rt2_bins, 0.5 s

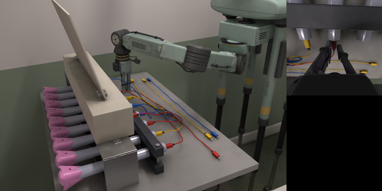R 686 -245 65, 0 1 -100, -16 -99 -1, 17. Base. Camera 1235 771 600, -48 -75 -45, -83 56 -4

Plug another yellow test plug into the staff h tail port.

0 125 129 148 128 128 125 212 128 128 128
